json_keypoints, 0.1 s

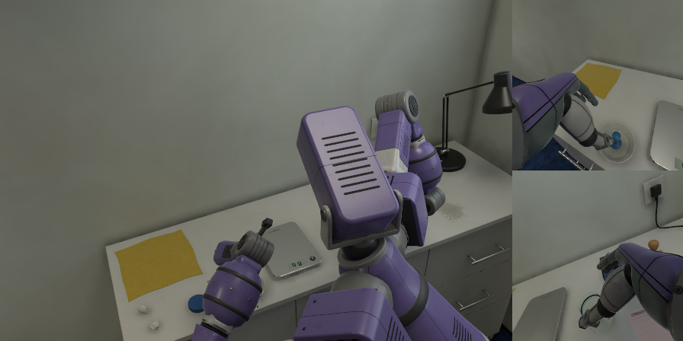R 177 -484 133, 77 30 -57, 37 -93 0, 90, tips 15 -6 124, 21 99 126, 4 100 126, -13 100 122. L 434 -108 172, 1 -47 -88, -100 -2 0, 40, tips 15 -9 125, 15 -84 126, 7 -44 74, -10 -41 66. Camera -30 694 1078, 36 -75 -56, -92 -39 -7
{"right": {"points": [85.2, -520.6, 201.0, 156.8, -433.1, 132.8, 197.5, -535.4, 133.2], "thumb": [15.1, -5.7, 124.2], "index": [21.0, 99.4, 125.6], "middle": [3.6, 99.5, 125.6], "ring": [-12.7, 99.7, 121.7]}, "left": {"points": [432.9, -51.2, 278.2, 403.4, -108.3, 172.5, 463.7, -107.2, 172.3], "thumb": [15.0, -8.8, 124.8], "index": [15.2, -84.5, 125.8], "middle": [6.6, -43.8, 73.7], "ring": [-9.9, -40.6, 65.9]}}

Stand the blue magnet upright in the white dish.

{"right": {"points": [85.1, -522.3, 203.0, 155.5, -434.1, 134.4, 197.0, -536.1, 134.4], "thumb": [14.9, -6.3, 124.1], "index": [21.1, 99.1, 125.8], "middle": [3.7, 99.7, 125.6], "ring": [-12.6, 99.0, 121.3]}, "left": {"points": [433.0, -51.5, 277.8, 403.5, -108.6, 172.1, 463.7, -107.4, 171.8], "thumb": [15.1, -9.4, 124.7], "index": [15.2, -84.1, 125.8], "middle": [6.7, -43.9, 73.5], "ring": [-9.8, -40.6, 66.0]}}
